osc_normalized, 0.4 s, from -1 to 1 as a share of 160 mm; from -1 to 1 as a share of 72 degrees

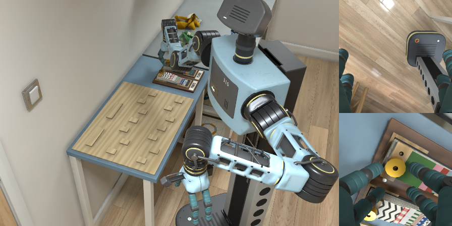R 48 -723 66, -1 0 -100, -97 23 0, 30, tips 19 -23 131, 19 23 131, -19 23 131, -19 -22 131. L 384 369 397, 0 0 -100, 0 -100 0, 112, tips 19 66 131, 19 -66 131, -19 -66 131, -19 66 131. Base. Camera 676 936 1288, -27 -69 -67, -94 35 2

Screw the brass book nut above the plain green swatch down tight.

[-0.084, -0.039, -0.001, 0.003, -0.001, 0.704, 0.47, 0.000, 0.000, 0.000, 0.000, 0.000, 0.000, 0.000, 0.000, 0.000, 0.000, 0.000, 0.000, -0.002, 0.001, 0.000, 0.000, 0.000, 0.000, -1.00, 0.000, 0.000, 0.000, 0.000, 0.000, 0.000, 0.000, 0.000, 0.000, 0.000, 0.000, 0.000, 0.000, 0.000, 0.000]
